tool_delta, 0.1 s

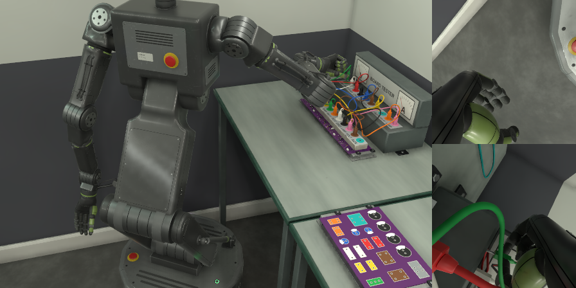R 520 754 1611, 92 25 -31, 31 6 95, 0, tips 15 35 106, 18 56 109, 6 45 63, -10 43 56, -22 42 51. L -497 1230 1248, 6 65 -75, 41 -71 -58, 36, tips 15 -21 124, 21 -72 126, 4 -73 125, -12 -73 122, -27 -75 109. Base. Camera 1668, 0 55 83, 100 1 0

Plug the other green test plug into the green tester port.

R500500500500500499499t505520488i505480486m500500500r500501500l500500500 L500500500500500500501t500500500i500500500m500499500r500500500l500499500
